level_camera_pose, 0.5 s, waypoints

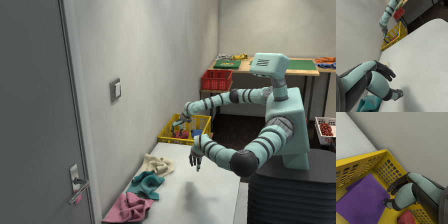R 30 886 1885, 4 100 -1, -97 4 23, 18, tips 13 24 104, 18 54 105, 3 56 105. L 103 785 1317, -1 100 6, 31 6 -95, 34, tips 13 -16 105, 18 -62 105, 3 -62 105. Base. Camera 997, -1 36 93, 100 3 0
R508721721504600499403504523018t500500500i500500500m500500500 L526696579499600506531506405034t500500500i500500500m500500500 B500500500

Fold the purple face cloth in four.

R520713721501600500403501523018m500499500
